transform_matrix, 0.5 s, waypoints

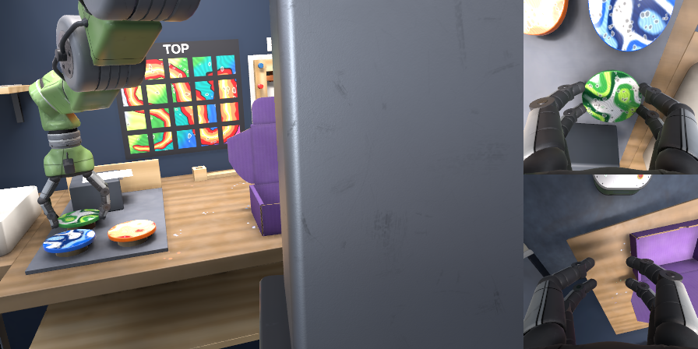R 486 -152 170, 7 7 -99, -1 100 7, 44, tips 18 -30 146, 18 30 146, -18 30 146, -18 -30 146. L 498 536 39, 0 0 -100, -41 91 0, 74, tips 19 47 147, 18 -44 147, -18 -44 147, -18 48 146. Base. Camera -301 132 320, 97 1 -26, 0 -100 -6
right matrix: -0.997 -0.008 0.074 0.486 -0.002 0.997 0.073 -0.152 -0.074 0.073 -0.995 0.170; gripper: 0.044; thumb: 0.018 -0.030 0.146; index: 0.018 0.030 0.146; middle: -0.018 0.030 0.146; ring: -0.018 -0.030 0.146
left matrix: -0.913 -0.408 0.000 0.498 -0.408 0.913 0.000 0.536 0.000 0.001 -1.000 0.039; gripper: 0.074; thumb: 0.019 0.047 0.147; index: 0.018 -0.044 0.147; middle: -0.018 -0.044 0.147; ring: -0.018 0.048 0.146
base: 0.000 0.000 0.000

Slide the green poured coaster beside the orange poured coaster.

right matrix: -0.997 -0.007 0.073 0.485 -0.002 0.997 0.074 -0.153 -0.073 0.074 -0.995 0.170; thumb: 0.018 -0.031 0.147; index: 0.018 0.030 0.147; middle: -0.018 0.031 0.146; ring: -0.018 -0.030 0.147
left matrix: -0.914 -0.407 0.001 0.492 -0.407 0.914 0.000 0.525 -0.001 0.000 -1.000 0.062; gripper: 0.060; thumb: 0.019 0.034 0.146; index: 0.018 -0.020 0.143; middle: -0.018 -0.020 0.143; ring: -0.018 0.018 0.142
